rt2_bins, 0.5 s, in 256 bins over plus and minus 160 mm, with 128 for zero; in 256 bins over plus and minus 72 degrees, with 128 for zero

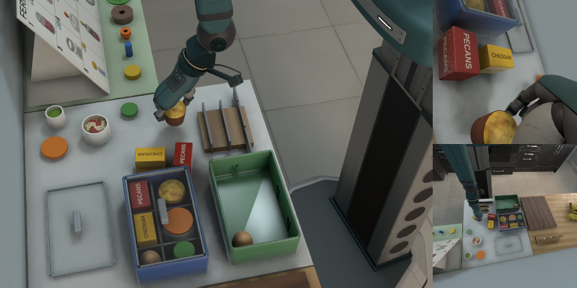R 470 -121 64, -9 -33 -94, 97 20 -17, 30, tips 15 16 124, 16 79 125, 6 43 67. Camera 725 746 1076, -24 -57 -78, -93 38 0

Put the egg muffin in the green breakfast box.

0 128 128 150 128 128 128 216 128 128 128 128 128 128 128 128 128
